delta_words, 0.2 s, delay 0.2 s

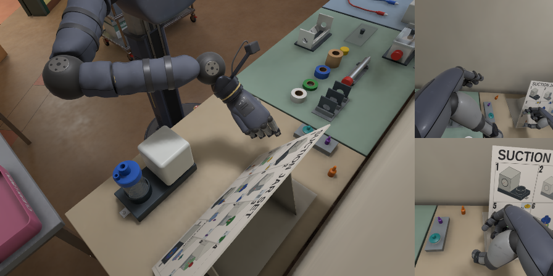R 117 544 448, 46 86 22, 43 0 -90, 26, tips 15 19 124, 15 75 125, 6 44 74, -10 40 66, -22 39 59. L 298 307 692, -47 59 -65, -82 -4 56, 96, tips 15 12 123, 21 -106 124, 4 -106 125, -13 -107 122, -28 -104 102. Camera 683, -7 79 61, 100 9 0

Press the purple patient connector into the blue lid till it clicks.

R right 92 down 33 away 18 tipaway 2 cw 17 tipright 5 close 1t500500500m500500500r500500500l501501500 L right 0 tipaway 0
